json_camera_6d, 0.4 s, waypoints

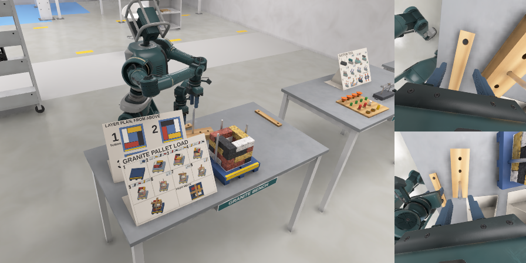R -18 -158 1652, -4 83 56, 53 49 -69, 36. L -105 -68 1836, -4 83 56, 54 49 -69, 62. Base. Camera 1034, 5 -83 -56
{"right": {"position": [-0.018, -0.158, 1.652], "rotation": [0.845, -0.272, 0.459, 0.533, 0.489, -0.691], "gripper": 0.036}, "left": {"position": [-0.105, -0.068, 1.836], "rotation": [0.841, -0.274, 0.466, 0.539, 0.485, -0.688], "gripper": 0.062}, "base": [0.000, 0.000, 0.000]}

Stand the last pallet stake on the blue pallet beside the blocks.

{"right": {"position": [-0.020, -0.123, 1.675], "rotation": [0.845, -0.273, 0.460, 0.533, 0.489, -0.690], "gripper": 0.036}, "left": {"position": [-0.105, -0.068, 1.836], "rotation": [0.841, -0.274, 0.466, 0.539, 0.485, -0.688], "gripper": 0.062}, "base": [0.000, 0.000, 0.000]}
